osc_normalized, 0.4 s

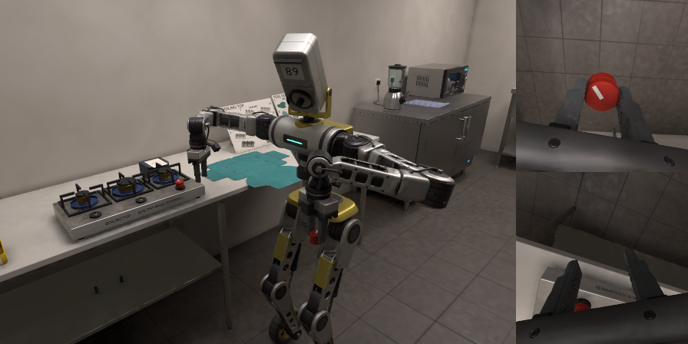R 329 -300 163, 0 0 -100, 83 56 0, 50. L 329 301 171, 1 0 -100, 16 99 0, 35. Base. Camera 983 852 702, -59 -72 -37, -77 64 -3

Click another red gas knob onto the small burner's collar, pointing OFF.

[-0.004, -0.006, -0.003, 0.000, 0.000, 0.000, 0.10, 0.005, -0.005, 0.001, 0.000, 0.000, 0.000, 0.54, 0.442, -0.029, -0.214]
